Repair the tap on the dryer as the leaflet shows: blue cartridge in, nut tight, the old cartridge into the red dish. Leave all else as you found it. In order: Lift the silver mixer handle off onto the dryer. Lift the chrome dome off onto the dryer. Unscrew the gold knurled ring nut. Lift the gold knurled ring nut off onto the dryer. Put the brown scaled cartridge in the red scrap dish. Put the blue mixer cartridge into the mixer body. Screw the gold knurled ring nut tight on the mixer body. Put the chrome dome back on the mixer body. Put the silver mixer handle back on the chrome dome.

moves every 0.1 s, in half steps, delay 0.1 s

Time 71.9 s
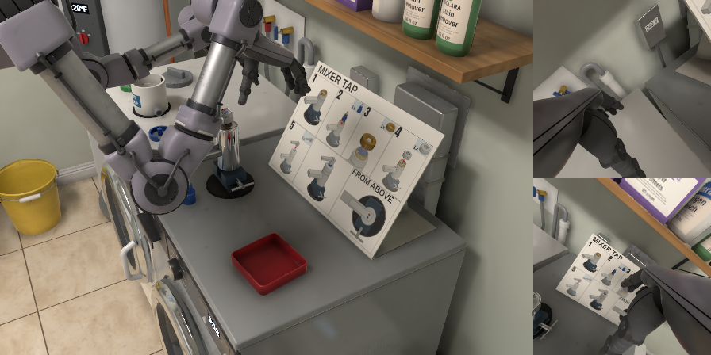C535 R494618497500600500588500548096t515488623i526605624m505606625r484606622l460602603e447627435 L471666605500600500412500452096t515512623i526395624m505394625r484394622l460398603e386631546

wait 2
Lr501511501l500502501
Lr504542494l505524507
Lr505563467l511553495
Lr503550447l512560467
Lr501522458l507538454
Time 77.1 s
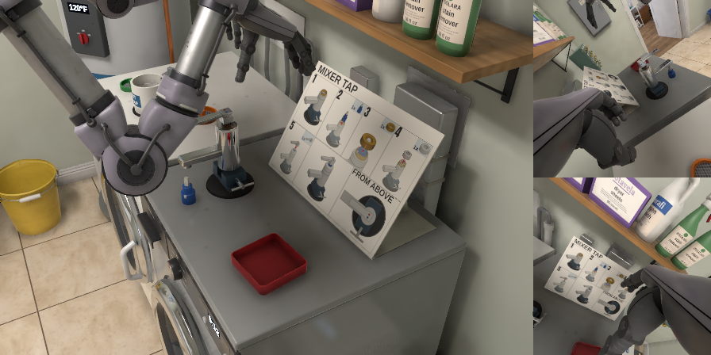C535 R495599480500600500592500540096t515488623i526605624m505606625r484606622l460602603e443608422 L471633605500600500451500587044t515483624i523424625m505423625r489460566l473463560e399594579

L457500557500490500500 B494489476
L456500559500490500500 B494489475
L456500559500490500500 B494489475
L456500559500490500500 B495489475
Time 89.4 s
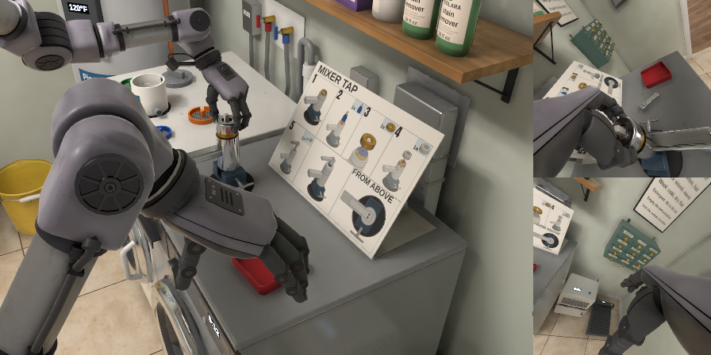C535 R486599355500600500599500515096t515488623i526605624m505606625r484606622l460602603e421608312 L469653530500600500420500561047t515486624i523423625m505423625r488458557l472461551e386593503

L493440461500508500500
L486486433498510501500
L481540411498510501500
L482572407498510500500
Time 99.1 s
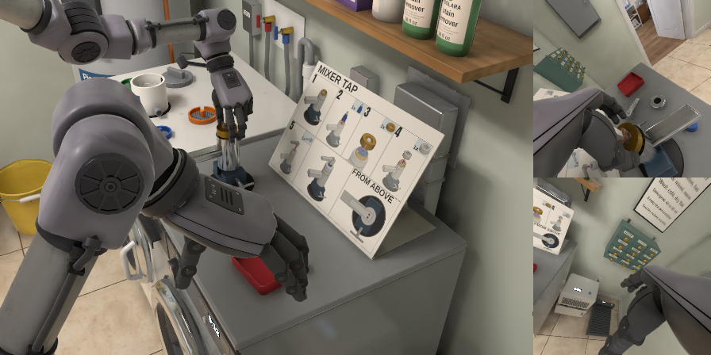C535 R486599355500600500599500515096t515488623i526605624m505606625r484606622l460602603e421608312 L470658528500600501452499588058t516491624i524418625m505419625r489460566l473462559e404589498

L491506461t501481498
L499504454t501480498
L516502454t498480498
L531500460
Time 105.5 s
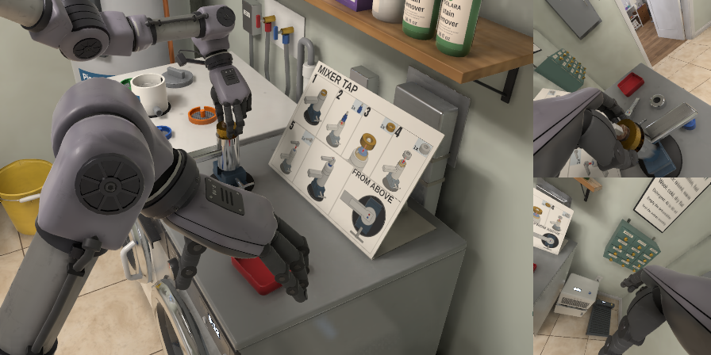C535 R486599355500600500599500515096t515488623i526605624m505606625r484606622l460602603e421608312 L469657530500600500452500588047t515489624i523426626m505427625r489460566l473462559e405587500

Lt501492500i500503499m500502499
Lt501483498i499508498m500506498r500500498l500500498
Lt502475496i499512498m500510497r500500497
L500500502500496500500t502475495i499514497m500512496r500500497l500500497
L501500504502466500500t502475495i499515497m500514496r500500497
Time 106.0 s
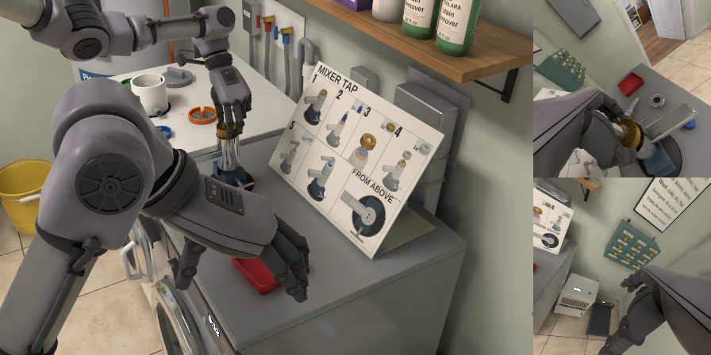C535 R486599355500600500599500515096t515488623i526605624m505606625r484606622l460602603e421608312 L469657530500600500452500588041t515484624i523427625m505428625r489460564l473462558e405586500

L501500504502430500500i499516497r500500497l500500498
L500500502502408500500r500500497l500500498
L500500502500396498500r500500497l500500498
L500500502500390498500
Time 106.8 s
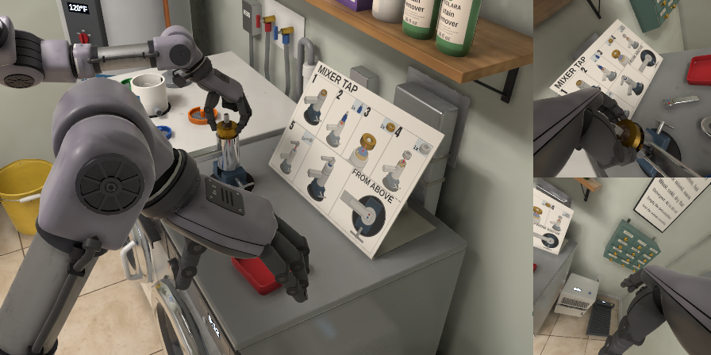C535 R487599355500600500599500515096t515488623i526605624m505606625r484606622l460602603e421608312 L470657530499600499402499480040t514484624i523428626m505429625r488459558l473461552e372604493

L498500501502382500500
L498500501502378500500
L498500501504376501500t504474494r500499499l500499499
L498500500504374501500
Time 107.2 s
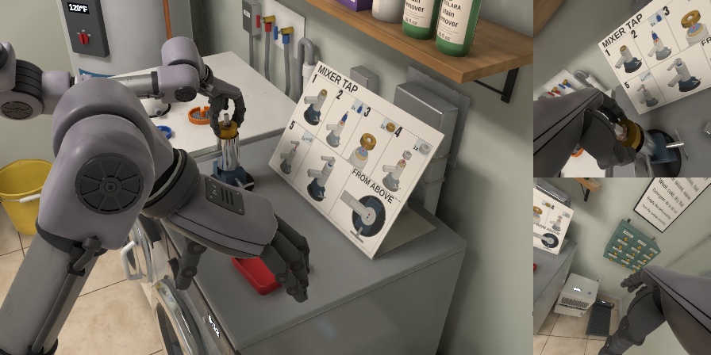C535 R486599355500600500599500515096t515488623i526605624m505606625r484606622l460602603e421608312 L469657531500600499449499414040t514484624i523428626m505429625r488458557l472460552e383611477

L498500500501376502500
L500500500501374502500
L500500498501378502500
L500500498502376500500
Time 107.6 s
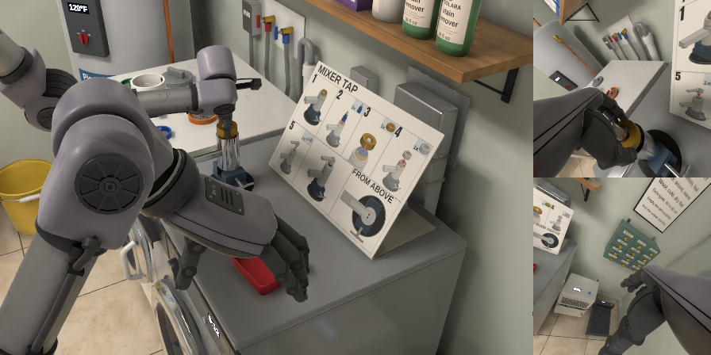C535 R486599355500600500599500515096t515488623i526605624m505606625r484606622l460602603e421608312 L469657531500600499522499403040t514485624i523429626m505430625r488458556l472460551e400608471

L501478496501420502500
L501450496500478502500
L496424499500522502500
L487414501500536502500
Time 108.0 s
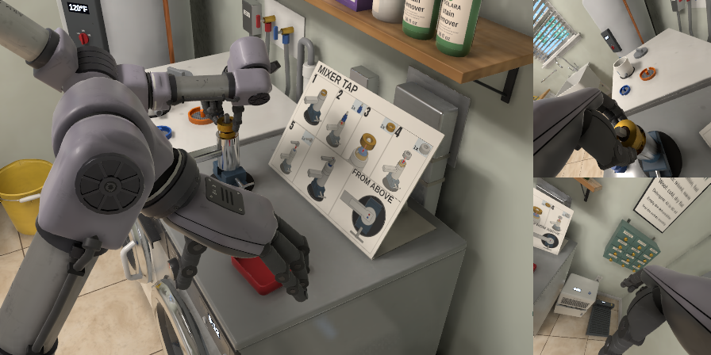C535 R487599355500600500599500515096t515488623i526605624m505606625r484606622l460602603e421608312 L469650531500600500568500427040t515485624i523429626m505430625r488458556l472460551e413601472

L465438501500542500500
L436484500500544500500i499514496m500511496r500499500
L411536500500544502500
L407568501500544502500
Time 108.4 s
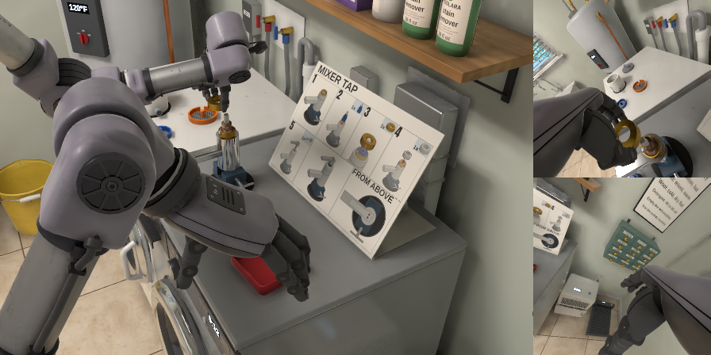C535 R487599355500600500599500515096t515488623i526605624m505606625r484606622l460602603e421608312 L462641531500600501547500412040t515485624i523429626m505430625r488457556l472460551e400607475

L409590502500544500500
L415600501500544500500
L423608503500544500500
L433610504500544500500
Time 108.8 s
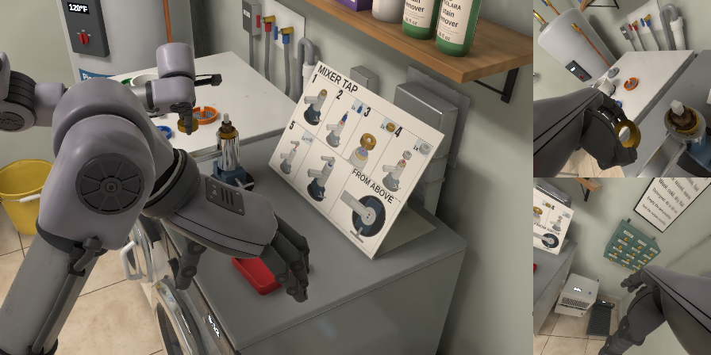C535 R486599355500600500599500515096t515488623i526605624m505606625r484606622l460602603e421608312 L444657531499600501517501402040t515485624i523429625m505430625r488457556l472460551e371612477

L442616502498544500500
L454614501498544500500
L469606500500544498500
L482590499500542498500t502475495i499512497m500510497
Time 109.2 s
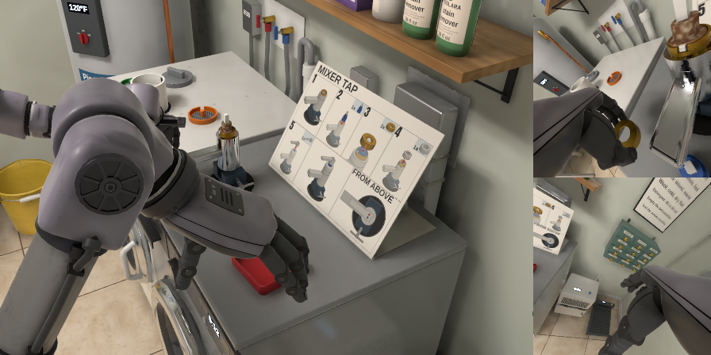C535 R486599355500600500599500515096t515488623i526605624m505606625r484606622l460602603e421608312 L432680532499600500486500401040t515485624i523429625m505430625r488457556l472460551e355612476

L492568500500532498500t501489499i500506499m500505499
L500548502500518498500t500501500i500499500m500500501
L502526500m500499500
L502510499i500499500
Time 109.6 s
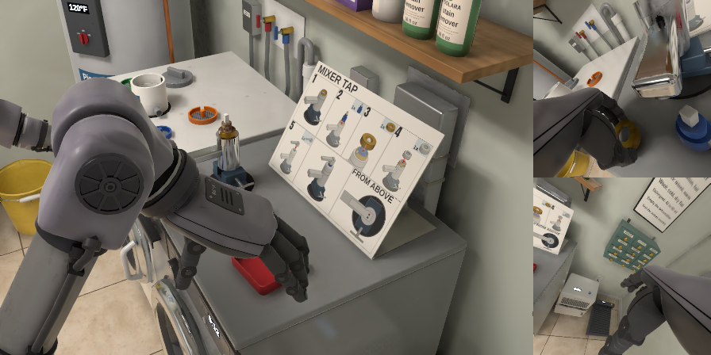C535 R486599355500600500599500515096t515488623i526605624m505606625r484606622l460602603e421608312 L429695532499600501464501407042t515486625i523428625m505429626r488457556l472460551e354613474

L500502500t500500499m500499499
Lt500501500i500498500m500498500
Lt500504500i501494500m500494500r500501501l500501501
Lt500503500i501492500m500493500r500501505l500501504
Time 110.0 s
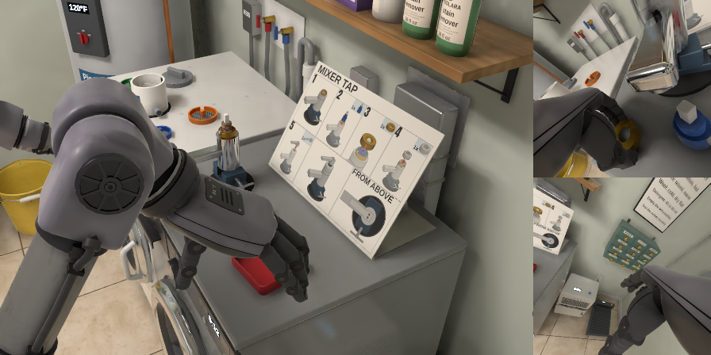C535 R486599355500600500599500515096t515488623i526605624m505606625r484606622l460602603e421608312 L429696532500600501464501407046t515488624i523427625m505427625r488457556l472460551e355613474

Lt500502500m500495500r500503507l501503505
L498502500t501500500i500499500r500502507l501502506
Lt501498500r500501506l500501505
Lt500496500m500501500r500500503
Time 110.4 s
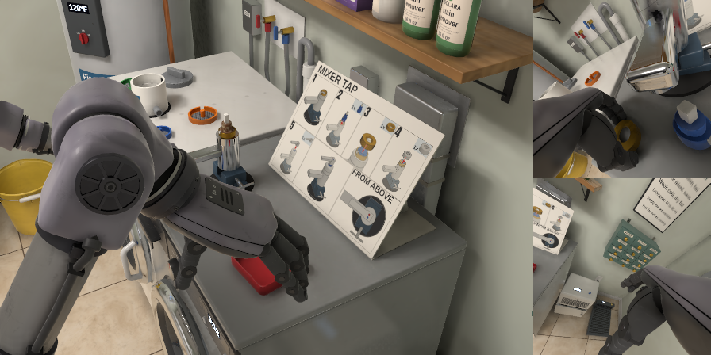C535 R486599355500600500599500515096t515488623i526605624m505606625r484606622l460602603e421608312 L429696532500600501464501407054t515490624i524420625m505421625r489460564l473463557e355613474

Lt500490500i500503500m500503500r500501500l500500501
Lt501485499i500506499m500506499r500500497l500500497
L500494500t501485499l500500497
L500472500500502500500t501494500i500501500m500500499r500500499l500500499
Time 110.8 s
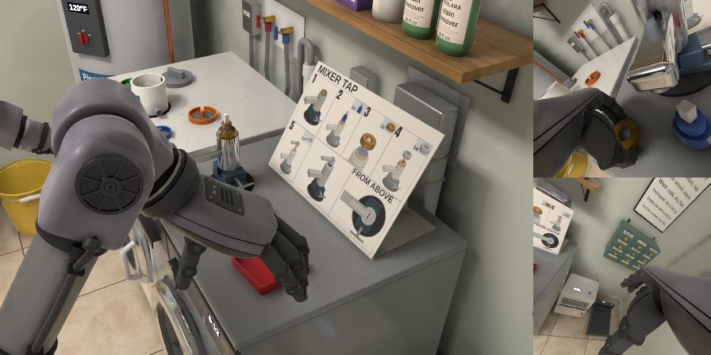C535 R486599355500600500599500515096t515488623i526605624m505606625r484606622l460602603e421608312 L429696531500600501464501407046t515484624i523423625m505424625r489460565l473462558e355613474

L502442500500506500500t500498500i500503500m500502500r500500502l500500503
L505414503500512500500t500490499i499508500m500507499r500500501l500500501
L510398502500518500500t501481496i499512498m500511498r500499497l500499498
L518388501500524502500t501479495r500500497
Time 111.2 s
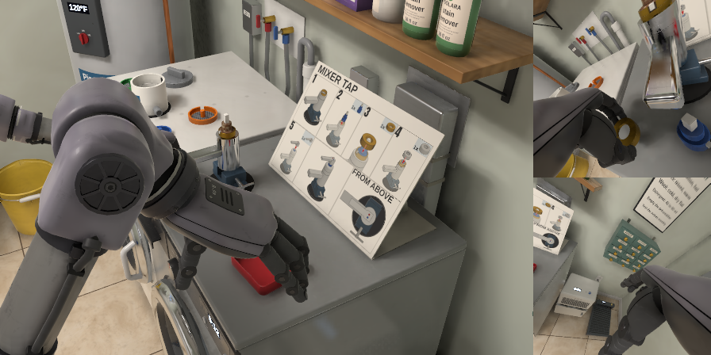C535 R486599355500600500599500515096t515488623i526605624m505606625r484606622l460602603e421608312 L430683532500600501459501409042t515482624i523424626m505425625r489460564l473462558e346608480

L527384499500528502500t502477495i499512498m500511497r500500497
L540386498498532500500r500500497l500500498
L550394498498532500500
L565402498500532502500r500499497l500499498
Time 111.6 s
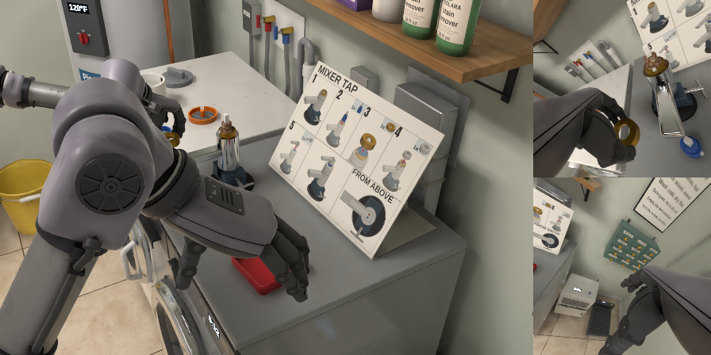C535 R486599355500600500599500515096t515488623i526605624m505606625r484606622l460602603e421608312 L435663531500600501444501417041t515481624i523425625m505426625r489460560l473462555e342600491

L581412498500532500500
L596432497498532500500r500499498l500499498
L603456499498528500500
L608484498500524500500
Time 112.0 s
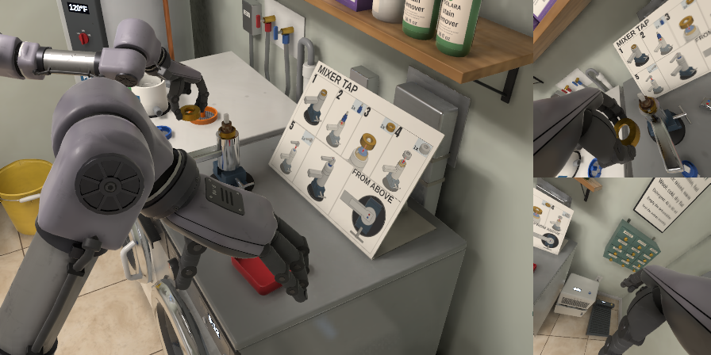C535 R486599355500600500599500515096t515488623i526605624m505606625r484606622l460602603e421608312 L450645531500600501427500432041t514481624i523425625m505426625r488458557l472461553e351596500

L596510497500520500500r500499499l500499498
L561538497500514500500
L527556501
L504560501
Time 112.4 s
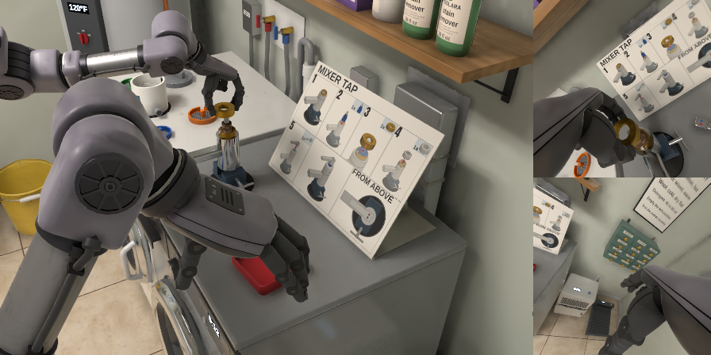C535 R487599355500600500599500515096t515488623i526605624m505606625r484606622l460602603e421608312 L469648531499600500417499444041t514481624i523425625m505426625r488457556l472460551e372606490

L500548500
L500526500
L498512500
L496510499500500500500
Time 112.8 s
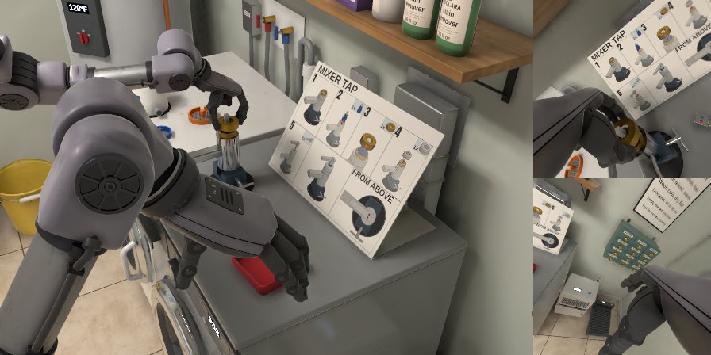C535 R487599355500600500599500515096t515488623i526605624m505606625r484606622l460602603e421608312 L470654531500600500417500444041t514482624i523425625m505426625r488457556l472460550e373607488

hold
hold
L496482499
L494452499t504477495
L491426502500496500500
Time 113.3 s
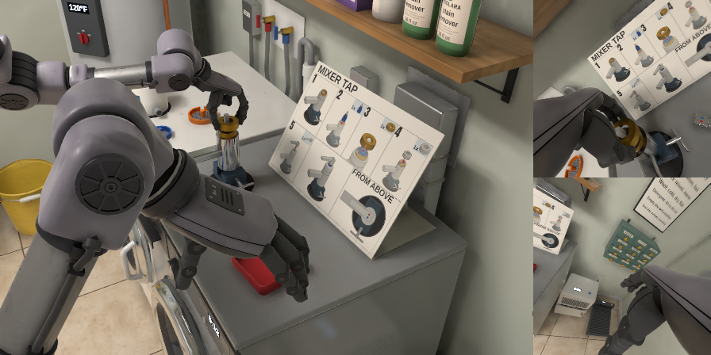C535 R487599355500600500599500515096t515488623i526605624m505606625r484606622l460602603e421608312 L470653530500600500417500444041t514482624i523425625m505426625r488457556l472460550e373607488

L479424501500492500500
L451460500500486500500
L421508501500482500500
L407552501500476500500
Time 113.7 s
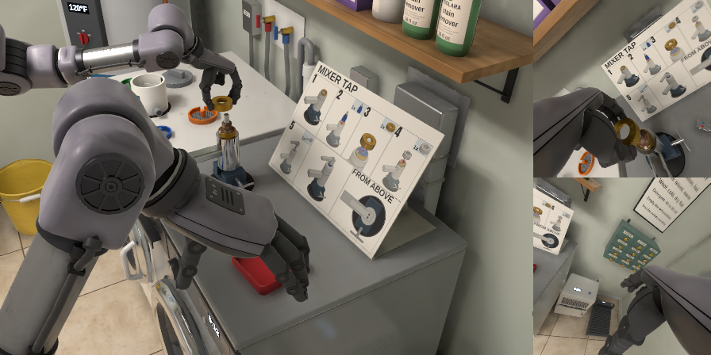C535 R487599355500600500599500515096t515488623i526605624m505606625r484606622l460602603e421608312 L463641531500600501421500438041t516482625i523425625m505427625r488457556l472460550e361601497

L407576501500470498500
L412596498500466498500
L419602500502466499500t501477495m500509498
L428608500502466500500
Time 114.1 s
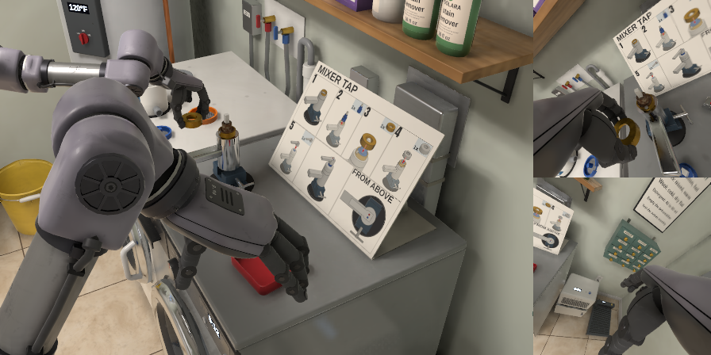C535 R486599355500600500599500515096t515488623i526605624m505606625r484606622l460602603e421608312 L446654531501600501434501425041t516482625i523425625m505427625r488457556l472460550e349601494

L436610500500466500500
L449614499500468498500
L459612500500472498500
L473596499502480499500
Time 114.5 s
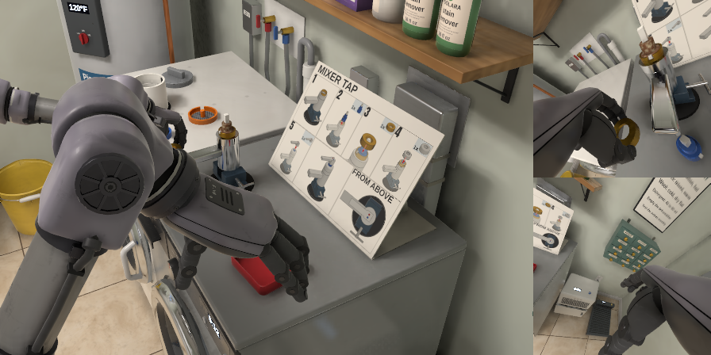C535 R486599355500600500599500515096t515488623i526605624m505606625r484606622l460602603e421608312 L433677531501600502454502411041t515481624i523425625m505426625r488457556l472460550e346608481

L485580500502486499500t502483496i499508498m500508498
L494560500500492500500t500494499i500503499m500503499
L500540500t500501500i500499500m500499500
L502518500
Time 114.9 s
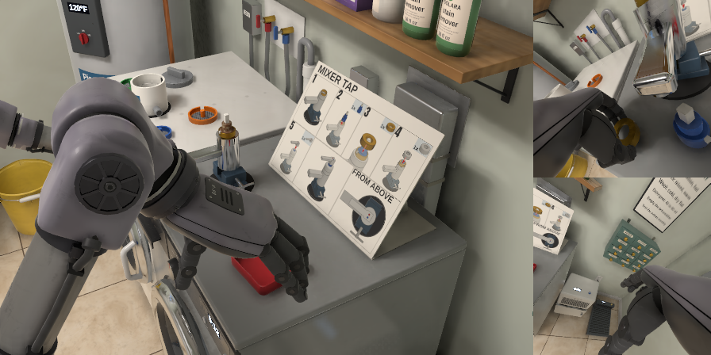C535 R486599355500600500599500515096t515488623i526605624m505606625r484606622l460602603e421608312 L429694531501600502463503407042t515482624i523425625m505426625r488457556l472460550e352613474

L500506498i500499500m500499500
Lt501500500i500499500m500499500
Lt501503500i500497500m500497500
Lt501507500i501493500m500493500r500501503l500501502
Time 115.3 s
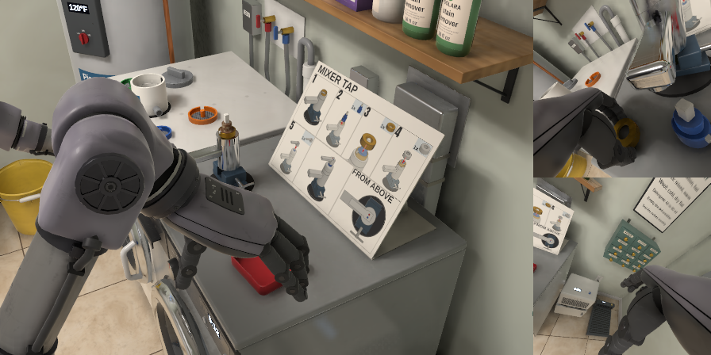C535 R486599355500600500599500515096t515488623i526605624m505606625r484606622l460602603e421608312 L429696531501600502464502407045t514484624i523423625m505424625r488457556l472460550e354613473

Lt501511500i501491500m500491500r500502506l501502505
Lt502514500m500492500r500503507l501502506
Lt501514500r500501505l500502505
Lt501511500r500500504l500501504
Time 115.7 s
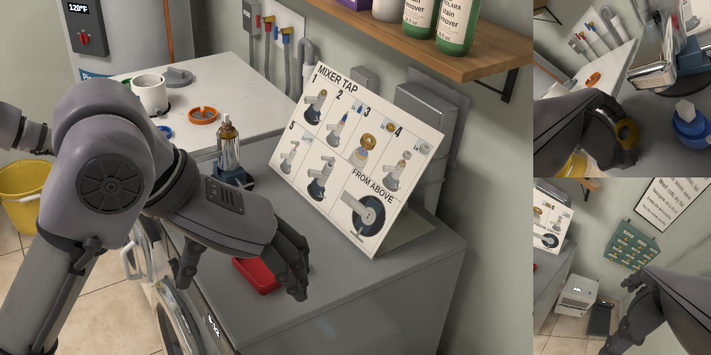C535 R487599355500600500599500515096t515488623i526605624m505606625r484606622l460602603e421608312 L429696531501600502464502407062t515491624i524414625m505414625r489460562l473462556e354613473

L497504497
L497486497r500500502l500500502
L497460497t500503500
L500426502t499497500
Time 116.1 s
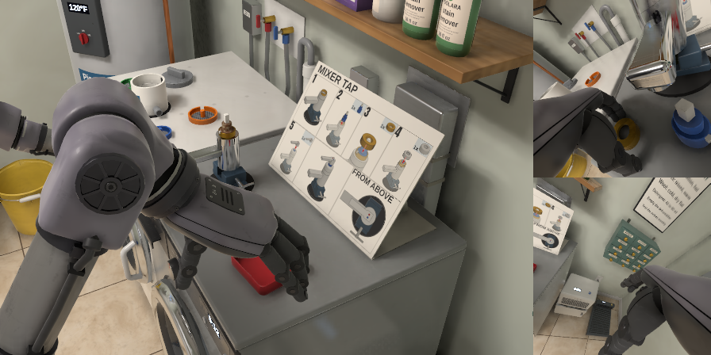C535 R486599355500600500599500515096t515488623i526605624m505606625r484606622l460602603e421608312 L429694531501600502464502407071t516500624i524413625m505413625r489460566l473463559e352612474

L501402502502500500500t499498500i500501500m500501500
L504388501502506500500t499495500i500504500m500504500
L508380500500516500500t500493500i499508500m500508500
L518380501498526501500t500490500i499510500m500510500
